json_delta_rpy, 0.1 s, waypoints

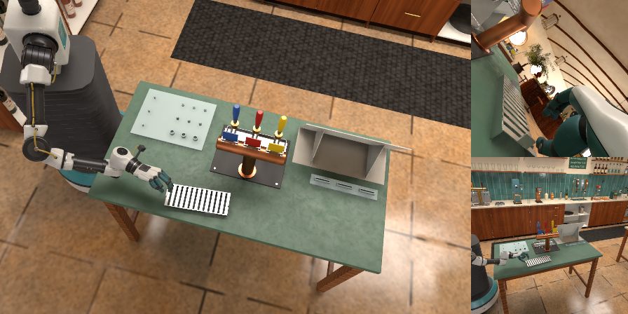R 463 -619 64, 46 -60 -65, 70 -19 68, 36, tips 15 21 124, 23 70 126, 6 74 125, -10 40 67, -21 39 59. Base. Camera 596 -1239 1552, 10 44 -89, 99 -11 6

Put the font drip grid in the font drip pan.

{"arm": {"position": {"x": -0.5, "y": -0.7, "z": -11.2}, "rotation": {"roll": 0.0, "pitch": -0.1, "yaw": 0.2}, "grip": 0.24, "thumb": {"thumb_x": 0.0, "thumb_y": 6.1, "thumb_z": 0.0}, "index": {"index_x": 0.0, "index_y": -3.8, "index_z": -0.1}, "middle": {"middle_x": 0.0, "middle_y": -7.6, "middle_z": 0.0}, "ring": {"ring_x": 0.0, "ring_y": 0.0, "ring_z": 0.1}, "little": {"little_x": 0.3, "little_y": 0.0, "little_z": 0.0}}, "base": {"forward": 0.0, "left": -0.4, "turn_left": 0.0}}
